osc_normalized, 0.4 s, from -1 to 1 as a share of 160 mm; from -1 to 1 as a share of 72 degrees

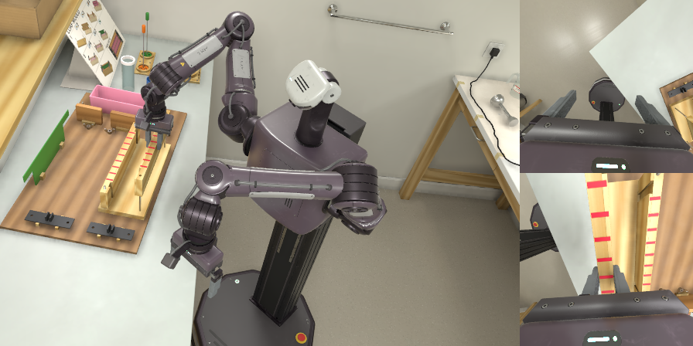R 192 -461 183, 0 0 -100, 58 -82 0, 24. L 509 52 327, 0 0 -100, 0 -100 0, 110. Base. Camera 990 458 1280, -61 -38 -69, -65 74 17

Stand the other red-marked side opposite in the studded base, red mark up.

[0.002, 0.000, -0.056, 0.002, 0.002, 0.000, 1.00, 0.000, 0.000, 0.000, 0.000, 0.000, 0.000, -1.00, 0.000, 0.000, 0.000]
